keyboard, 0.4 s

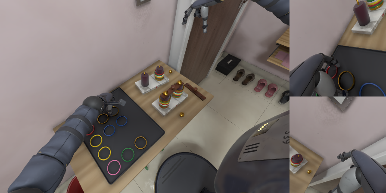R 226 322 630, 0 100 0, -65 0 76, 96, tips 15 -12 123, 24 105 124, 6 106 125, -10 40 66, -22 39 60. L -195 593 349, 0 100 1, 10 1 -100, 64, tips 15 -7 124, 23 -86 126, 6 -86 125, -10 -40 66, -21 -39 60. Base. Camera 645, -3 82 57, 100 3 0

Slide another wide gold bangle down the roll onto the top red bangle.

L> d1 f12 s1
